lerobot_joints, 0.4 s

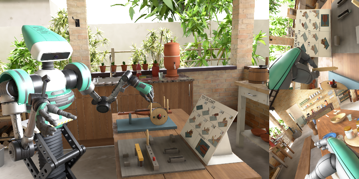R joints 16 7 9 137 -12 -75 86, 523 -327 351, 91 23 -34, 27 -96 8, 96, tips 15 -12 123, 21 106 124, 4 106 125, -13 107 122, -28 104 102. L joints 5 37 24 132 22 -94 -19, 422 455 235, 9 54 -84, -99 13 -3, 0, tips 15 -38 124, 16 -58 125, 7 -45 63, -10 -43 56, -22 -42 51. Torso joints 286. Base. Camera 1150 -837 603, -54 82 -19, 84 54 -4
{"right_j1.pos": 16.2, "right_j2.pos": 7.3, "right_j3.pos": 9.3, "right_j4.pos": 137.1, "right_j5.pos": -11.9, "right_j6.pos": -74.6, "right_j7.pos": 85.5, "right_grip.pos": 100, "right_thumb_x.pos": 15.0, "right_thumb_y.pos": -12.1, "right_thumb_z.pos": 123.1, "right_index_x.pos": 21.1, "right_index_y.pos": 105.7, "right_index_z.pos": 124.2, "right_middle_x.pos": 4.0, "right_middle_y.pos": 106.3, "right_middle_z.pos": 125.3, "right_ring_x.pos": -12.5, "right_ring_y.pos": 106.7, "right_ring_z.pos": 121.6, "right_little_x.pos": -28.1, "right_little_y.pos": 104.4, "right_little_z.pos": 102.2, "left_j1.pos": 4.7, "left_j2.pos": 37.4, "left_j3.pos": 24.2, "left_j4.pos": 131.7, "left_j5.pos": 22.4, "left_j6.pos": -93.8, "left_j7.pos": -18.9, "left_grip.pos": 0, "left_thumb_x.pos": 14.9, "left_thumb_y.pos": -37.5, "left_thumb_z.pos": 124.4, "left_index_x.pos": 15.8, "left_index_y.pos": -58.1, "left_index_z.pos": 125.4, "left_middle_x.pos": 6.7, "left_middle_y.pos": -44.7, "left_middle_z.pos": 62.9, "left_ring_x.pos": -9.9, "left_ring_y.pos": -43.0, "left_ring_z.pos": 55.8, "left_little_x.pos": -21.6, "left_little_y.pos": -41.6, "left_little_z.pos": 50.7, "t1.pos": 286.2, "forward.pos": 0.0, "left.pos": 0.0, "turn_left.pos": 0.0}

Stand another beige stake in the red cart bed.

{"right_j1.pos": 16.2, "right_j2.pos": 7.3, "right_j3.pos": 9.3, "right_j4.pos": 137.1, "right_j5.pos": -12.0, "right_j6.pos": -74.6, "right_j7.pos": 85.6, "right_grip.pos": 100, "right_thumb_x.pos": 14.9, "right_thumb_y.pos": -12.0, "right_thumb_z.pos": 123.1, "right_index_x.pos": 21.1, "right_index_y.pos": 105.6, "right_index_z.pos": 124.3, "right_middle_x.pos": 3.9, "right_middle_y.pos": 106.3, "right_middle_z.pos": 125.3, "right_ring_x.pos": -12.6, "right_ring_y.pos": 106.7, "right_ring_z.pos": 121.6, "right_little_x.pos": -28.1, "right_little_y.pos": 104.3, "right_little_z.pos": 102.2, "left_j1.pos": -5.2, "left_j2.pos": 33.0, "left_j3.pos": 47.0, "left_j4.pos": 133.1, "left_j5.pos": 32.6, "left_j6.pos": -92.8, "left_j7.pos": -32.4, "left_grip.pos": 0, "left_thumb_x.pos": 16.0, "left_thumb_y.pos": -47.1, "left_thumb_z.pos": 121.5, "left_index_x.pos": 16.8, "left_index_y.pos": -50.3, "left_index_z.pos": 122.8, "left_middle_x.pos": 6.6, "left_middle_y.pos": -44.8, "left_middle_z.pos": 62.9, "left_ring_x.pos": -10.2, "left_ring_y.pos": -42.4, "left_ring_z.pos": 55.8, "left_little_x.pos": -21.1, "left_little_y.pos": -41.2, "left_little_z.pos": 51.1, "t1.pos": 286.2, "forward.pos": 0.0, "left.pos": 0.0, "turn_left.pos": 0.0}
